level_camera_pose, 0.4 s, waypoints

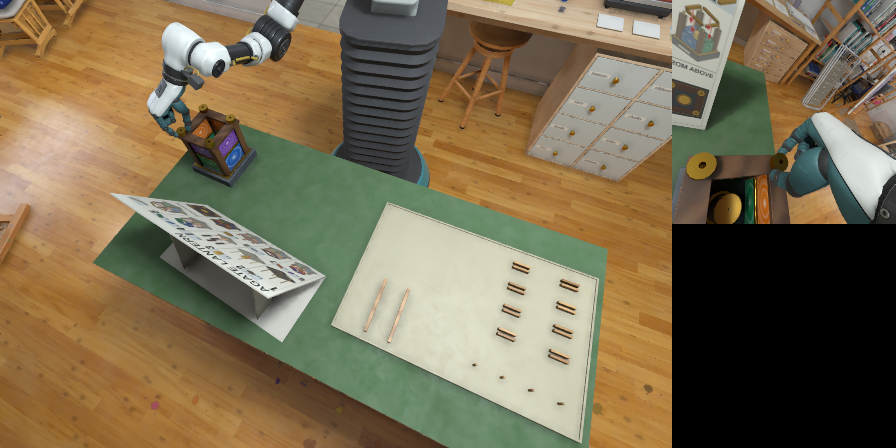R -449 652 645, -1 100 -2, -84 -2 -55, 11, tips 14 27 125, 16 61 126, 7 45 70, -10 41 62, -21 40 56. Base. Camera 823, -3 88 47, 100 4 0
R388663411499600498416498445011t500500500i500500500m500500500r500500500l500500500 B500500500

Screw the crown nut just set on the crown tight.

R388663411499600499416498446017t495497499i505503499m500500499
